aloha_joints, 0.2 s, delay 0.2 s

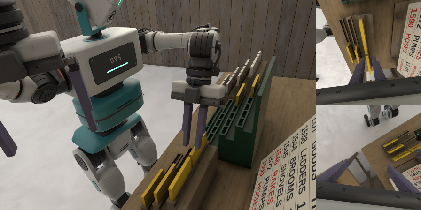R joints 147 57 -114 91 -59 114 -115, 390 -352 401, 0 0 -100, 52 86 0, 128. L joints 93 10 -79 78 95 -83 -14, 499 -73 217, 5 -34 -94, 99 14 0, 24. Torso joints 351. Base. Camera 740 -436 612, -59 62 -52, 77 63 -13
[1.626, 0.180, -1.374, 1.357, 1.665, -1.449, -0.242, 0.19, 2.568, 0.990, -1.992, 1.587, -1.031, 1.991, -1.998, 1.00, 0.351, 0.000, 0.000, 0.000]

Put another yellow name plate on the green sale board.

[1.569, -0.009, -1.411, 1.183, 1.589, -1.376, -0.244, 0.19, 2.568, 0.990, -1.992, 1.587, -1.031, 1.991, -1.998, 1.00, 0.351, 0.000, 0.000, 0.000]
